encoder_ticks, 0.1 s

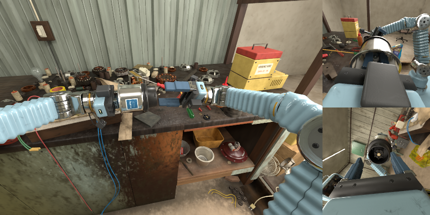R joints 14 8 10 103 75 91 131, 446 -101 192, -4 99 14, 46 14 -88, 80. L joints 17 10 33 104 71 67 -115, 447 -14 192, 0 -100 0, -99 0 -14, 20. Torso joints 255. Camera 59 -16 416, 81 -15 -57, -18 -98 0
2208,2141,2166,3218,2902,3079,3541,80,2239,2161,2420,3234,2859,2808,743,20,255

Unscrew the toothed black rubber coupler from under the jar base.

2201,2129,2161,3210,2875,3057,3658,80,2239,2161,2420,3234,2860,2808,744,0,255
